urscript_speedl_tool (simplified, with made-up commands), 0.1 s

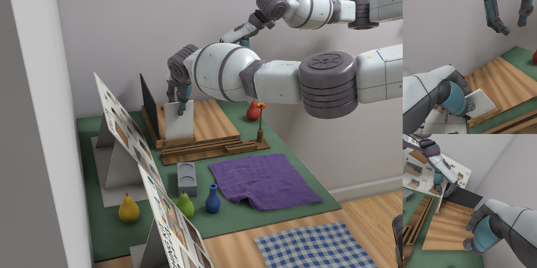R 118 576 1424, 0 100 1, -99 0 10, 22, tips 22 37 154, 30 79 155, 6 79 155. L -68 655 1264, -4 100 7, 35 8 -93, 1, tips 21 -46 154, 30 -66 155, 6 -69 154. Base. Camera 807, 0 51 86, 100 -1 0

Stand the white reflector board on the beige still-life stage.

right: speedl(in_tool([0.000, 0.000, 0.000, 0.00, 0.00, 0.00]), a=5)
right: rq_move(208)
right: set_thumb([0.000, 0.000, 0.000])
right: set_index([0.000, 0.000, 0.000])
right: set_middle([0.000, 0.000, 0.000])
left: speedl(in_tool([0.000, 0.000, 0.000, 0.00, 0.00, 0.00]), a=5)
left: rq_move(244)
left: set_thumb([-0.006, 0.030, 0.006])
left: set_index([0.001, -0.026, 0.006])
left: set_middle([-0.001, -0.017, 0.005])
set_base([0.000, 0.000, 0.00])
